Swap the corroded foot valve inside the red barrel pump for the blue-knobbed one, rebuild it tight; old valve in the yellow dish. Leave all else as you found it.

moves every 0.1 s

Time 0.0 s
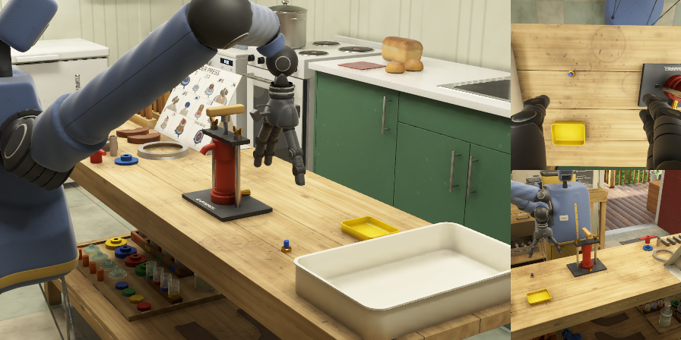C516 R513633732500600500451500587152t500408677i515590678m485590678e480530629

R499499500
hold
hold
R498498501
hold
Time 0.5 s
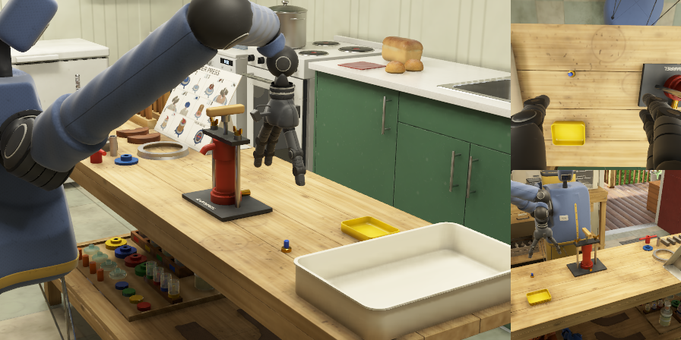C516 R513633732500600500451500587152t500408677i515590678m485590678e480530628

hold
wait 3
R498498502500499500500t500501500i500499500m500499500
R493492508500494500500t500509500i500491500m500491500
R487486515500488500500t500512500i500488500m500488500
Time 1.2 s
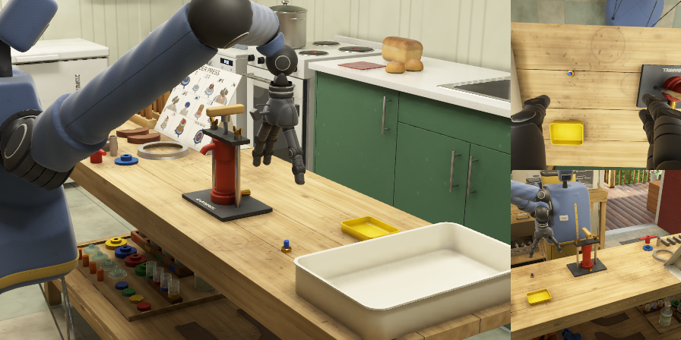C516 R512632733500600501448500585152t500411677i515587679m485587679e480529630

R481482523500480500500t500511500i500489500m500489500
R478481528500473500500t500509499i500490499m500490499e495482521
R478482529500469500500t500507499i500489499m500489499e494481522
R478483527500468500500t500506500i500489500m500489500e495484521
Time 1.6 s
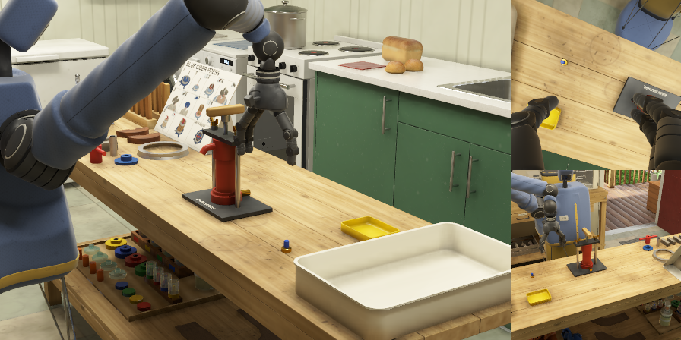C516 R503625744500600500420500560125t500425677i515572678m485572678e478521638

R480486526500468500500t500506500i500488500m500488500e496487519
R480487525500468500500t500507500i500488500m500488500e495487518
R480486525501468501500t500508500i500488500m500488500e494487518
R480486525500469501500t500508500i500488500m500488500
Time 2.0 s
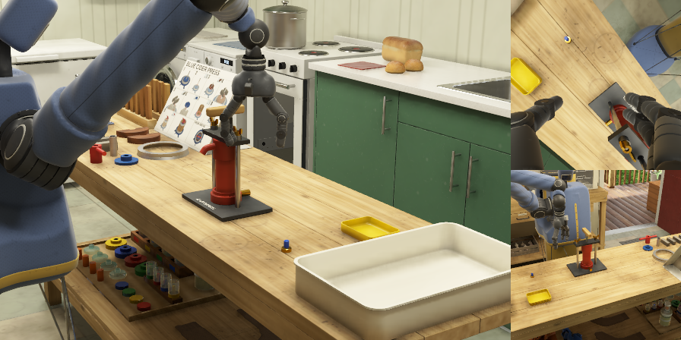C516 R495619755500600500401500516103t500432677i515558678m485558678e474514648

R480486525500469500500t500509500i500490500m500490500
R479486527501468500500t500509500i500495500m500495500
R477485529501469500500t500509500i500496500m500496500e491486522
R477485530500471500500t500509500e489485525
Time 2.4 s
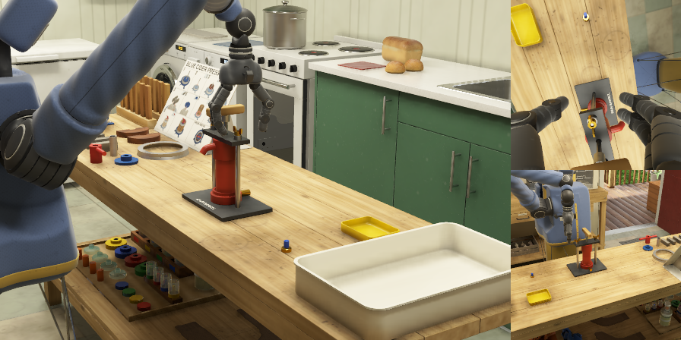C516 R486614766501600500405500469084t500443677i515549678m485549678e471507658

R478486527500478501500t500501500i500497500m500497500e492488522
R483490521500485501500t500511499i500489499m500489499
R491494511501492500500t500501500i500499500m500499500
R497498503501498500500t500514499i500492499m500492499
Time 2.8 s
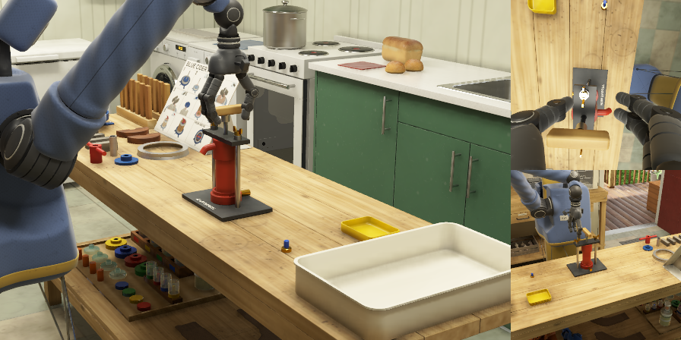C516 R479610775500600500416500446069t500451676i515542678m485542678e467503666

Rt500499500i500505500m500505500
Rt500499500
hold
hold
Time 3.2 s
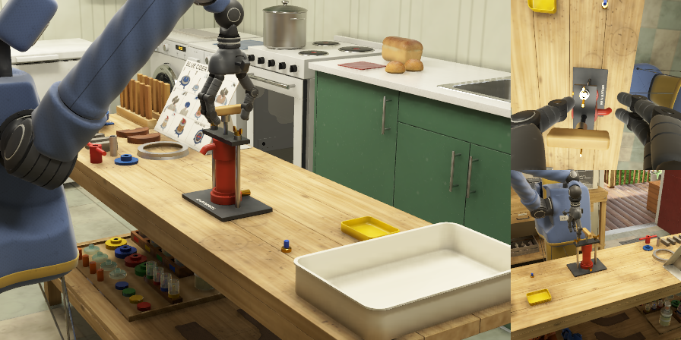C516 R479610775500600500416500446072t500452676i515546678m485546678e467503665

R498498501
R497497501
hold
hold
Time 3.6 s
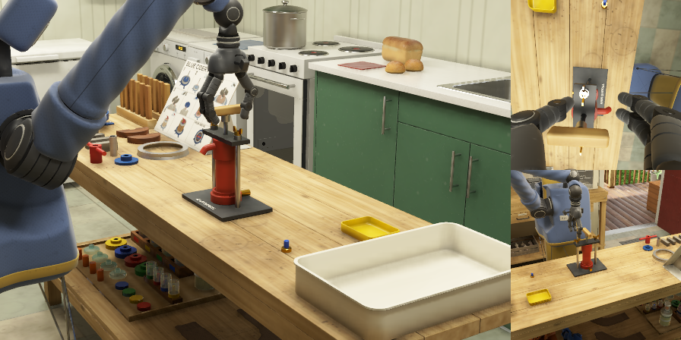C516 R479609775500600500416500446073t500451676i515547678m485547678e467503665

hold
R493500494
R486501487
R482505482
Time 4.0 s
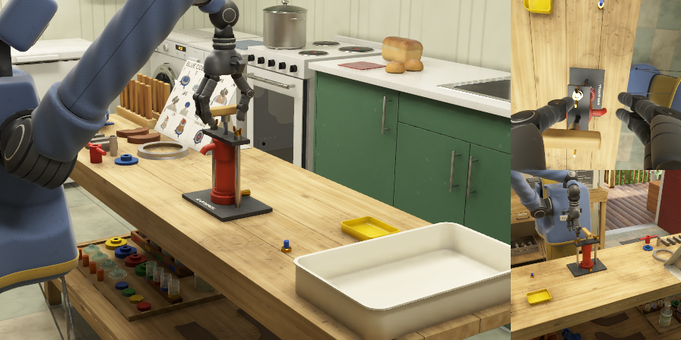C516 R476610772500600500416500446073t500451676i515547678m485547678e467504662

R482511482e502506482
R487515487e504507489
R493515494e507507495
R504510497
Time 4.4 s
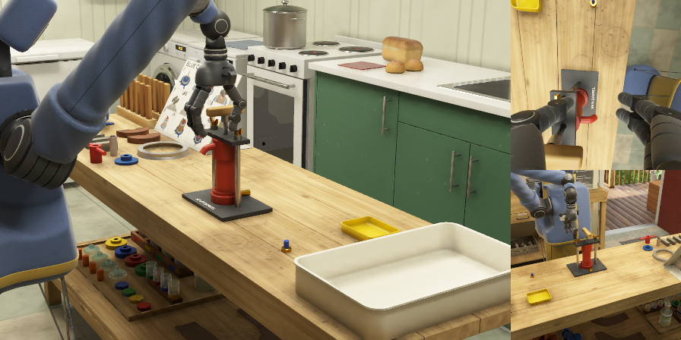C516 R472616767500600500416500446073t500451676i515547678m485547678e468506657

R513503498
R516499501
R515499507
R512499517
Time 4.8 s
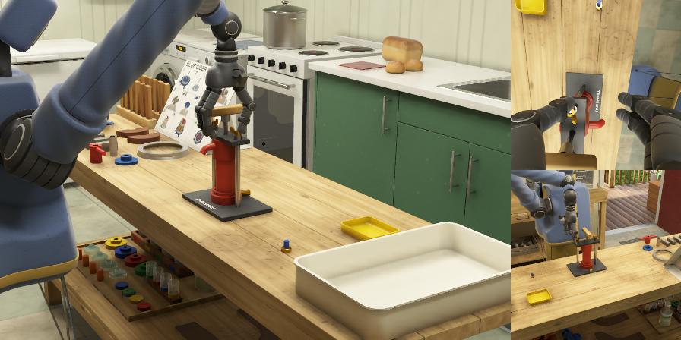C516 R479617768500600500416500446071t500453676i515547678m485547678e471507658

R507499524
R495498526t500497500e500496524
R484498522t500496500
R475498511
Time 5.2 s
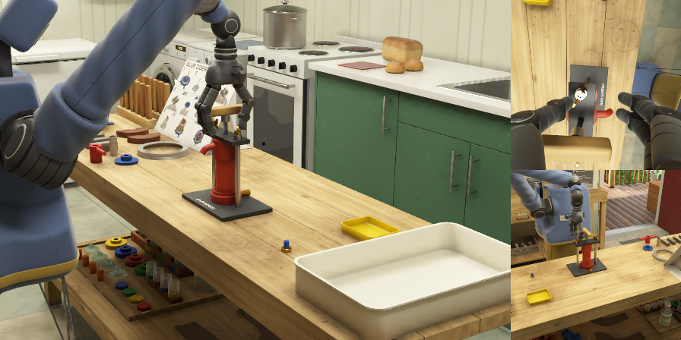C516 R476617778500600500415500447076t500449676i515547678m485547678e471506668

R473499498t500499501
R478498486t500501501
R486498477t500503500e497502477
R499499475t500505500e498503474
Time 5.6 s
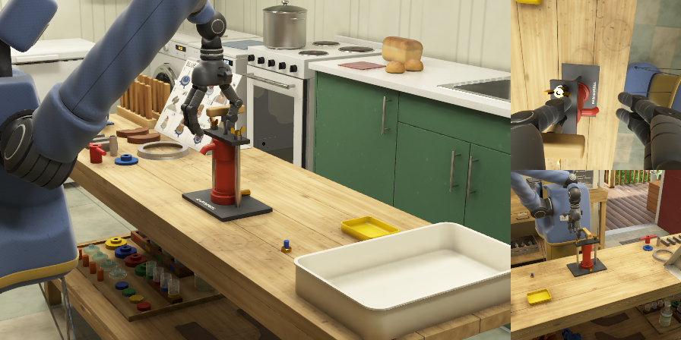C516 R469617771501600500416501446077t500447677i515547678m485547678e469505663

R511499478t500506500
R521499488
R525499500t500502500
R521499513
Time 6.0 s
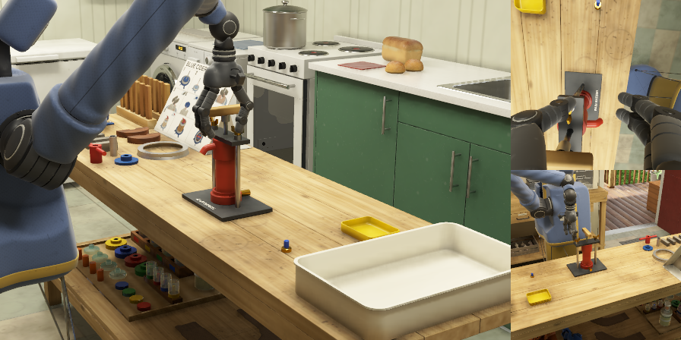C516 R478617768500600500416500446069t500455677i515547678m485547678e470507658

R513499522t500498500
R500498526t500496500e501496525
R487498524t500495500e499495522
R477498515t500495500e498497512
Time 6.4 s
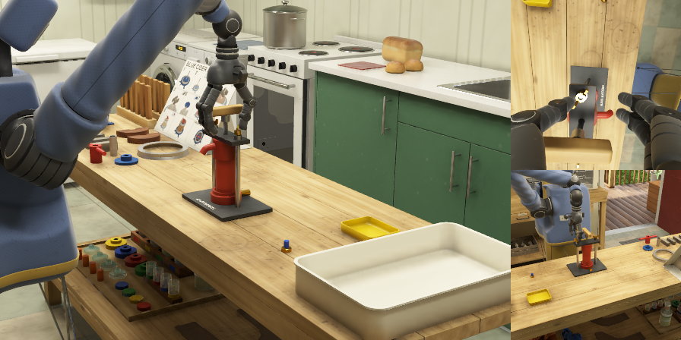C516 R477616777500600500415500447074t500451677i515547678m485547678e471506668

R473499503
R476499490
R482498480
R495498475t500503499
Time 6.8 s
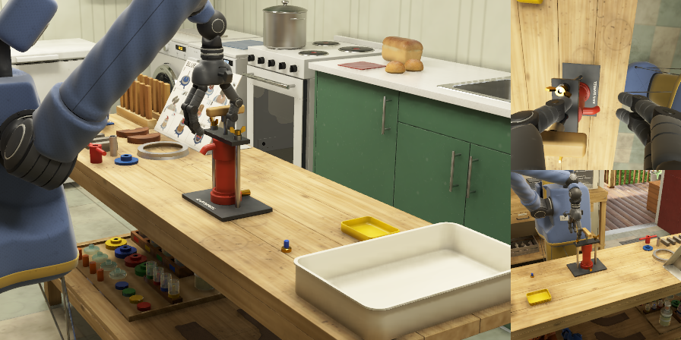C516 R469616772501600500416501446077t500447677i515547678m485547678e470506664

R507498476t500504499e499505476
R518499485t500504500e500504485
R524499495t500502500
R523499509
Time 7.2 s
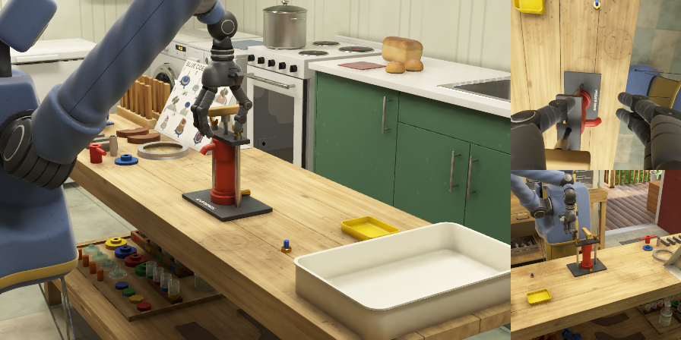C516 R477616767500600500416500446070t500454676i515547678m485547678e470507657

R517499519
R504499526t500496501
R491499526e501496524
R480498518t500496501
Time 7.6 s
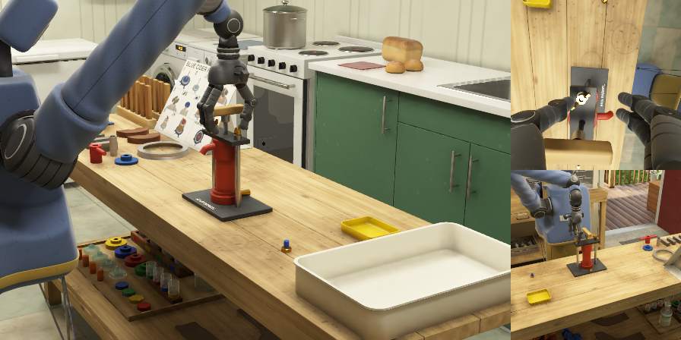C516 R478616777500600500415500447074t500451677i515547678m485547678e471506667

R473498507t500498500
R474498494
R480498484t500501500
R491499477t500503500e498503475
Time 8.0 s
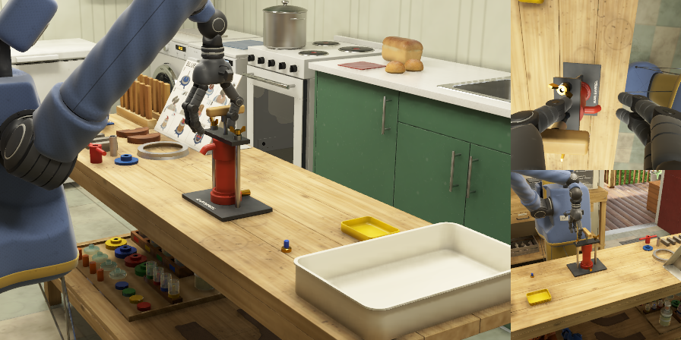C516 R469616773501600500416501446077t500447677i515547678m485547678e470506665

R502499475t500504500
R515498481t500504500
R523499490t500503500
R524500504
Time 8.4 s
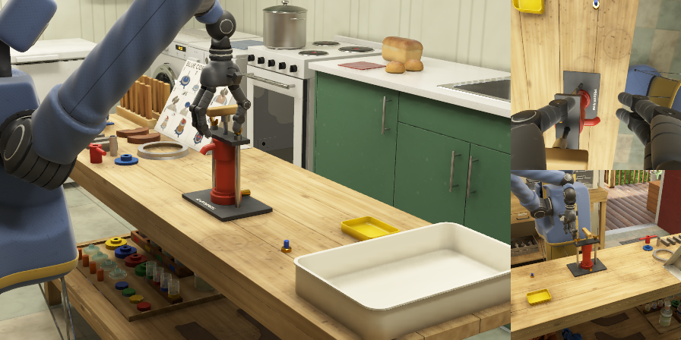C516 R476616766500600501416500446071t500454677i515547678m485547678e470508657

R519499517t500499500e504499518
R508499525t500497500
R496498526t500496500
R484498521t500495500
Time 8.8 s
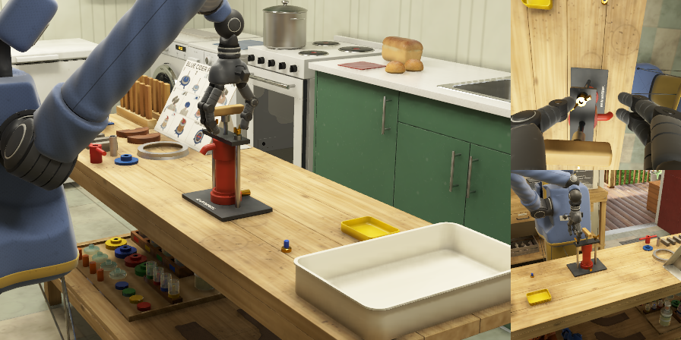C516 R479616776500600500415500447073t500452677i515547678m485547678e471507666

R475498512t500496500
R473498498e497498496
R477498486e496499485
R487498478t500503500
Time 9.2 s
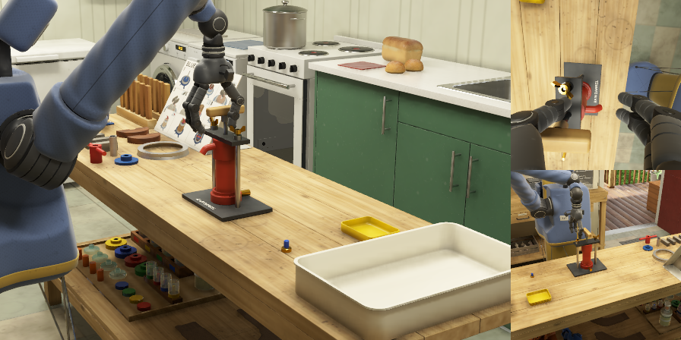C516 R469616774501600500416501446078t500447677i515547678m485547678e470505666

R498499475t500504500
R511499479t500505500
R521499487t500504500
R525499500e503502502
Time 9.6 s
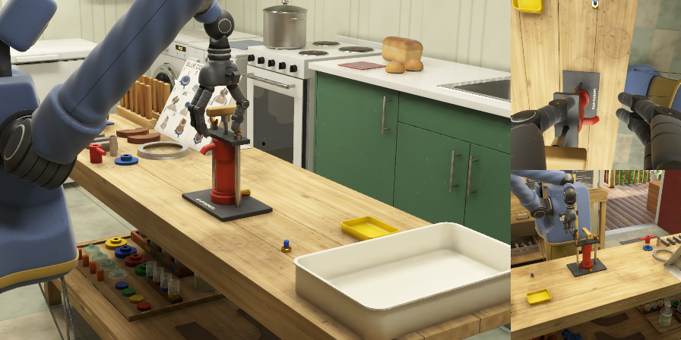C516 R475616766500600501416500446071t500453676i515547678m485547678e470508657

R522499512e503499514
R511499522t500499500e503498522
R500499526t500498500
R487498523
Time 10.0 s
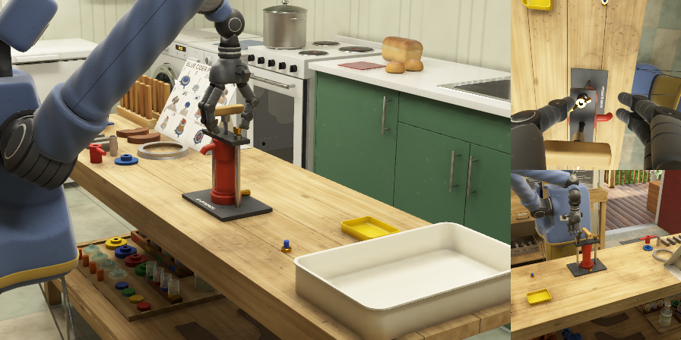C516 R479616776500600500416500446073t500452677i515547678m485547678e471507665

R480498516
R485498507
R493499502
hold
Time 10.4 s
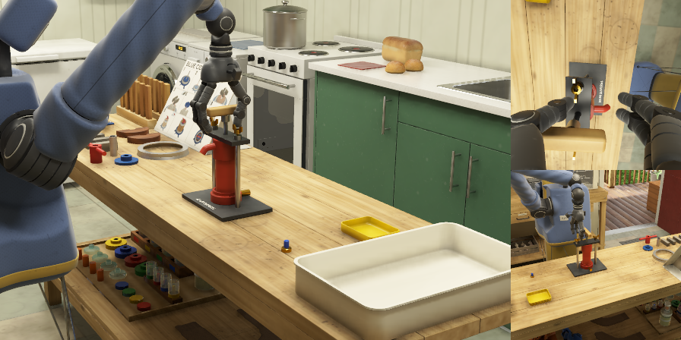C516 R474616778500600500416500446073t500451677i515547678m485547678e471506669

hold
R507500501t500504495i500495494m500495494
R515503501t500509489i500487482m500487482
R521507501t500512484
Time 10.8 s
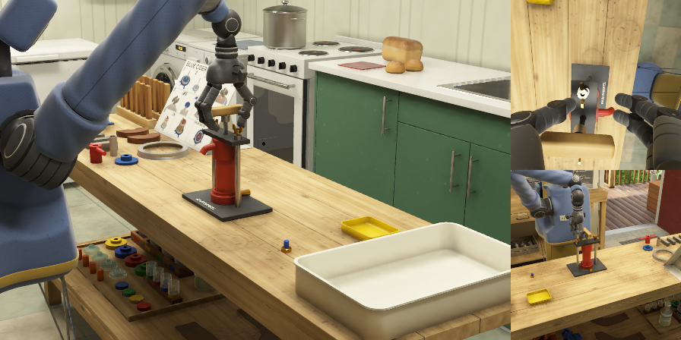C516 R479617779500600500416500446057t500458669i515537667m485537667e472507669

R521509501t500512487i500490489m500490489e507506503
R514512501t500508492i500490497m500490497e506506503
R506513500t500505497i500494500m500494500
R501508500t500503499i500495500m500495500
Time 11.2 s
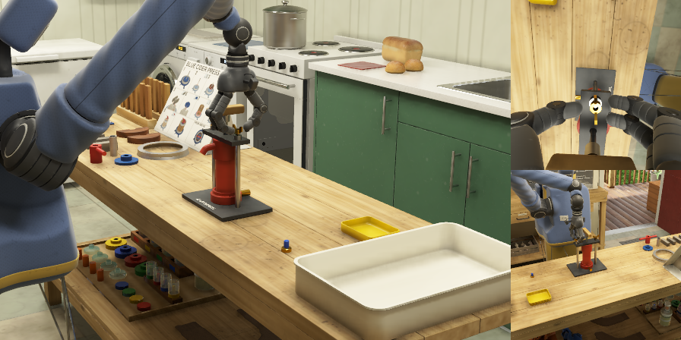C516 R485622779500600500416500446036t500468658i515527660m485527660e475509671

Rt500504500i500496500m500496500
Rt500506500
Ri500499499m500499499
R499499501t500502500i500497500m500497500
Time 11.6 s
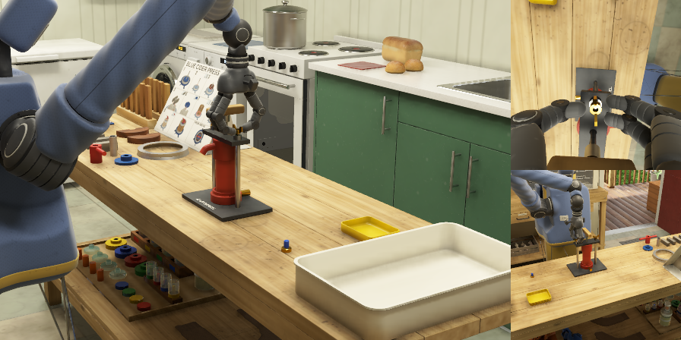C516 R485622779500600500416500446028t500474659i515524660m485524660e475510670

Rt500503500i500495500m500495500
Rt500503500
Rt500504500i500495500m500495500
Rt500504500i500495500m500495500
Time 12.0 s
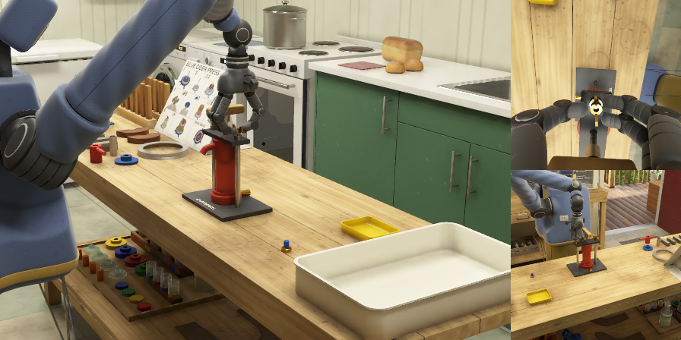C516 R485623779500600500416500446019t500477659i515519660m485519660e475510671

Rt500504500i500495500m500495500
Rt500504500i500495500m500495500
Rt500504500i500495500m500495500
Rt500504500i500495500m500495500
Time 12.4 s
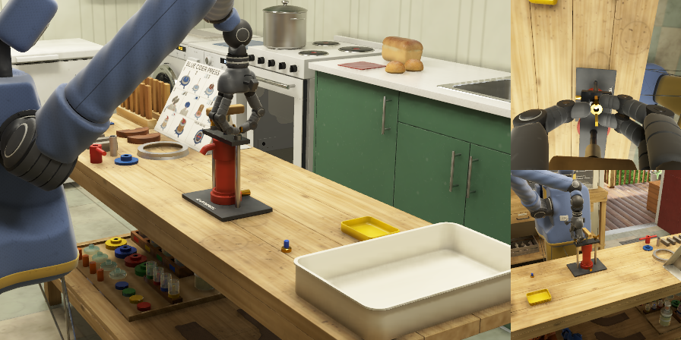C516 R485623779500600500416500446010t500481659i515513660m485513660e475510671

Rt500499500i500495500m500495500
Rt500500499i500499499m500499499
Rt500503497i500498498m500498498
Rt500507497i500498498m500498498
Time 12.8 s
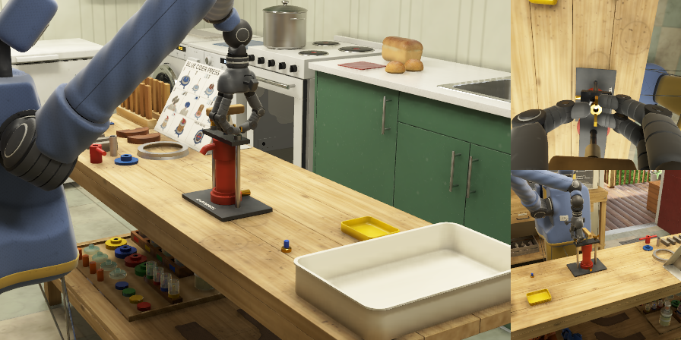C516 R485623779500600500416500446008t500481658i515512660m485512660e475510671

Rt500507497i500496498m500496498
hold
R498498500t500506498i500495498m500495498
R498497500
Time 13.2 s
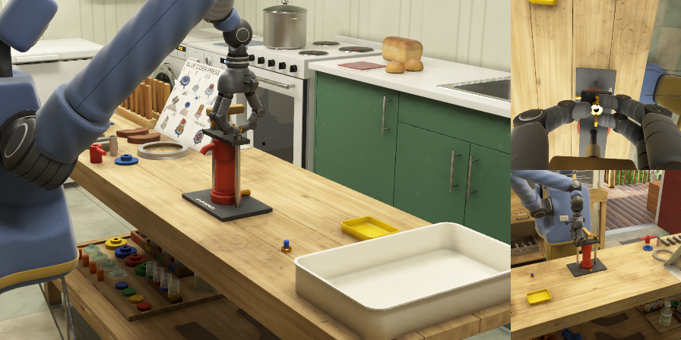C516 R485622779500600500416500446007t500482658i515511660m485511660e475510671

hold
R499496500t500506497
R500490500
R502485498
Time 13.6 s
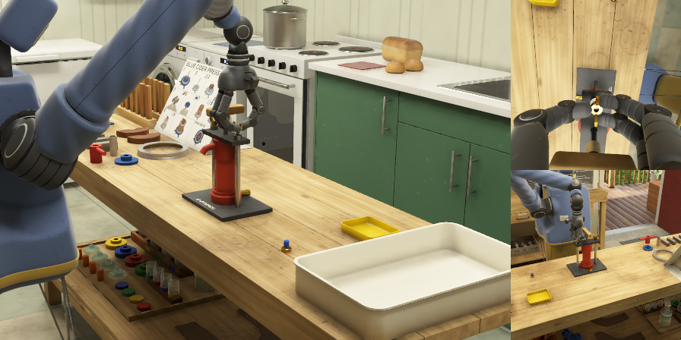C516 R485620779500600500416500446006t500483658i515512660m485511660e475509670

R513490490
R526502481e504505485
R535519475e511513483
R538532473e517520483
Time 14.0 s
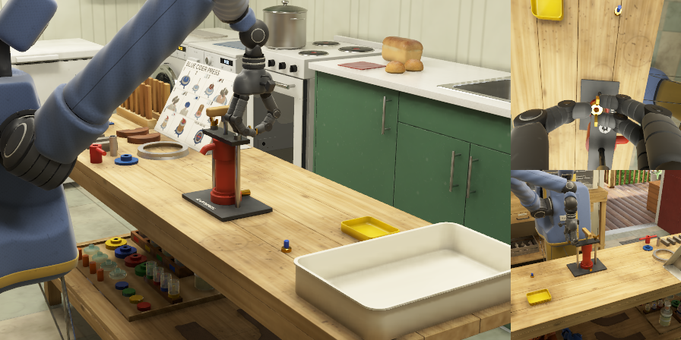C516 R497624770499600500416500446006t500483658i515512660m485511660e476511664

R534544475e521525486
R527551480e524527491
R520556485e526530496
R515559489e525531500
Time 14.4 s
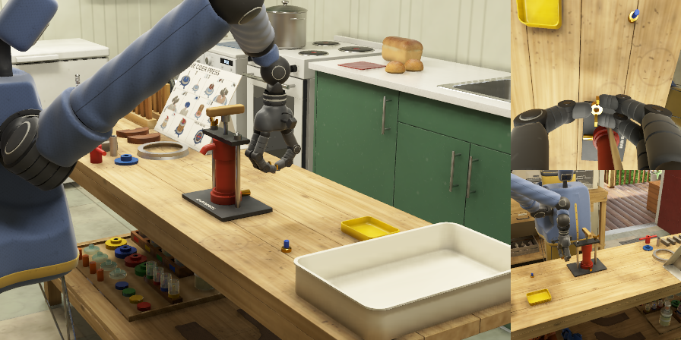C516 R510647762499600500416499446006t500483658i515512660m485511660e486522660

R510562492e525533503
R505560495e526535505
R502553497500500499500e529542501
R500543499e529548496
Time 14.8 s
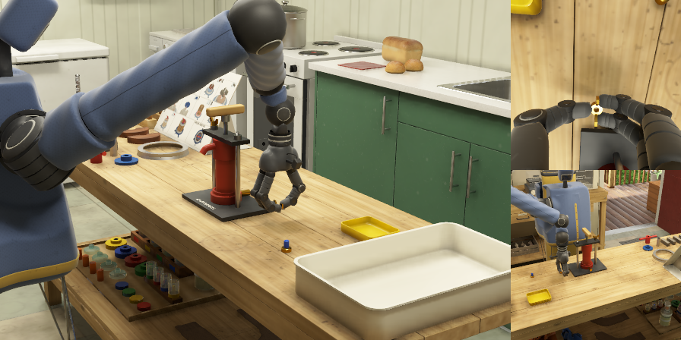C516 R512672760500600500416499446006t500483658i515512660m485511660e497537662

R499528499e521539494
R499515500e513525496
R498504501e506513498
hold
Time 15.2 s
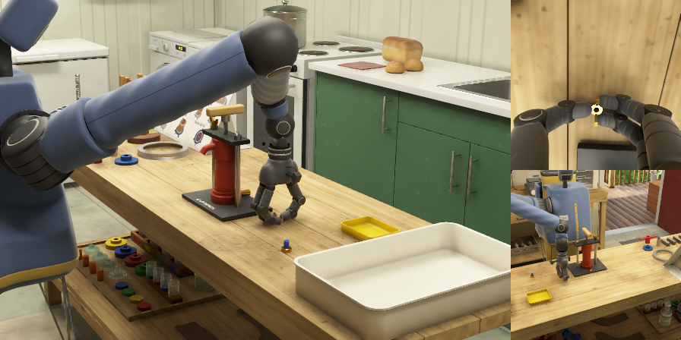C516 R512678760500600500416500446006t500483658i515511660m485511660e503548661

hold
hold
Rt500504498m500497498e503506498
Rt500501499i500498499m500499499e505512496
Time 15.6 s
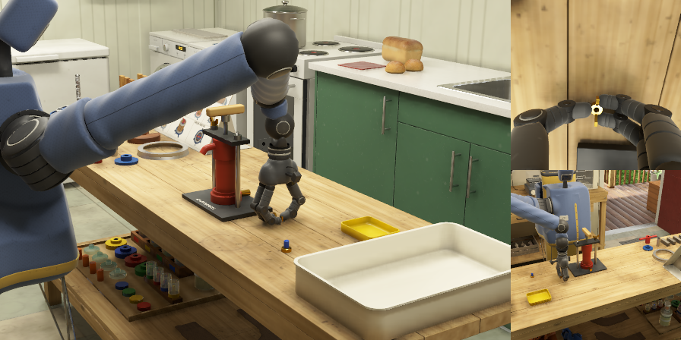C516 R512678760500600500416500446007t500482658i515511660m485511660e503549660

Rt500499500i500501500m500501500e506514495
Rt500498500i500502500m500502500e505513496
Rt500497500i500504500m500503500
R499497500t500496500i500505500m500505500
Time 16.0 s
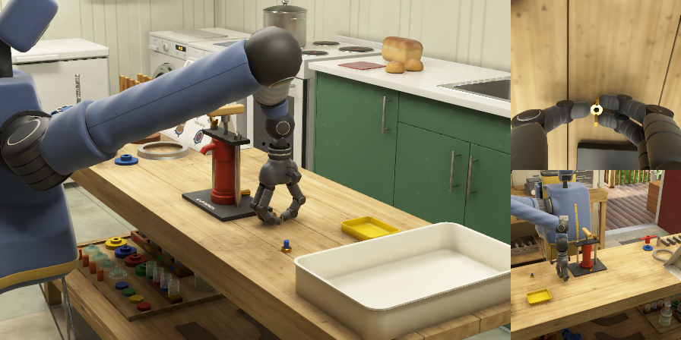C516 R513678760500600500416500446011t500480658i515514660m485514660e505553659

R499488500t500488501i500515500m500515500
R499476501t500491500i500512500m500512500e492483498
R498460501t500496500e486473497
R497447502i500503500e484472495
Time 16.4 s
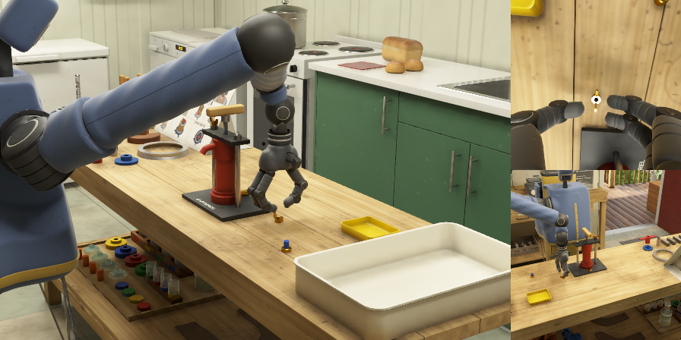C516 R512666760500600500416500446032t500471658i515526660m485526660e501546658

R495441503e484474495
R493440505e483473497
R490441507e482472501
R487441510e482473504
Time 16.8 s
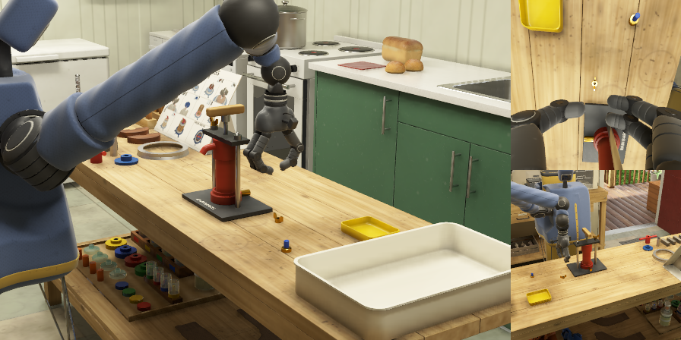C516 R509640762500600500416501446032t500472659i515526660m485526660e493533656

R482443513e482473508
R477447516e483474511
R470456521e482473516
R465466525e480472520
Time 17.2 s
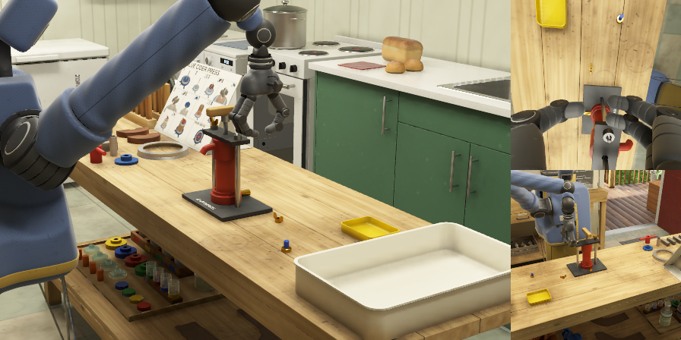C516 R498620770501600500416501446032t500472659i515526660m485526660e484521660

R462482527e478471523
R463498526e486481522
R473512518e499497515
R486519509
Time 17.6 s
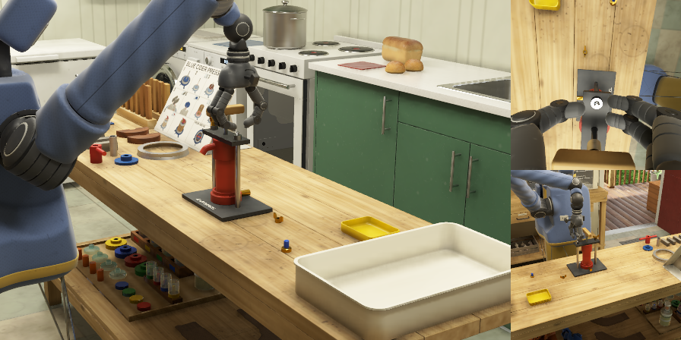C516 R485620779501600499416500446032t500472659i515526660m485526660e478512670

R495521503
R498518500
R498510500
hold
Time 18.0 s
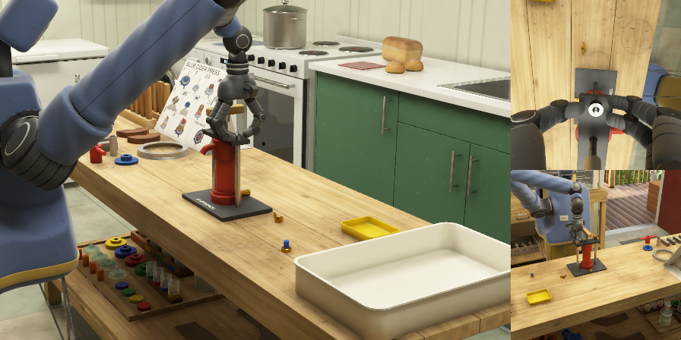C516 R485627779500600500416500446031t500472658i515526660m485526660e481516671

hold
hold
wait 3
R500500500
hold
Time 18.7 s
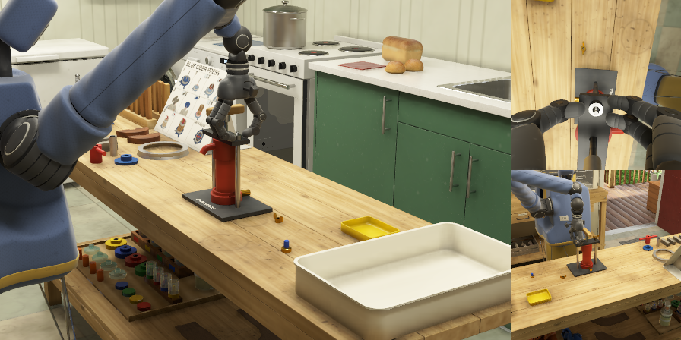C516 R485627779500600500416500446031t500473658i515526660m485526660e481516671

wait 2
Rt500506500i500495500m500495500
hold
R498499500
Rt500503500i500495500m500495500
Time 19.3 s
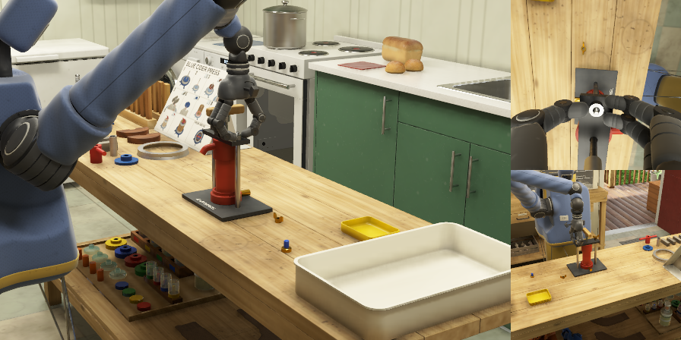C516 R485627779500600500416500446022t500478658i515522660m485522660e481516671

Ri500495500m500495500
Rt500502500
Rt500498500i500495500m500495500
Ri500495500m500495500
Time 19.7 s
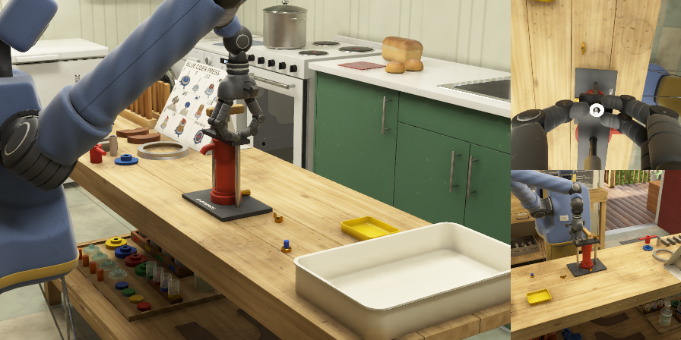C516 R485627779500600500416500446015t500479658i515517660m485517660e481516671

Ri500495500
Ri500495500m500495500
Ri500495500m500495500
Ri500500501m500495500
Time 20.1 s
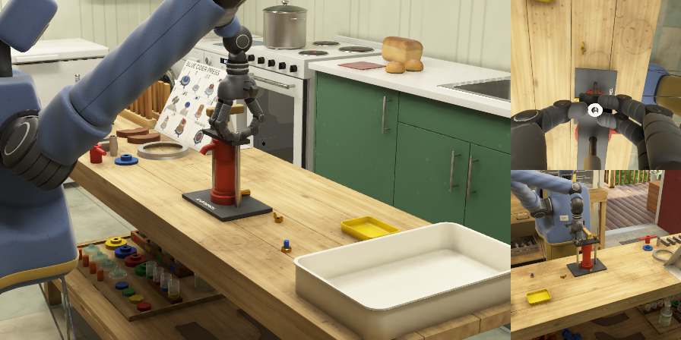C516 R485627779500600500416500446013t500477658i515512660m485512660e481516671

Rt500503500i500500499m500500499
Rt500505499i500499499m500499499
Rt500506498i500497498m500499498
Rt500503499i500498499
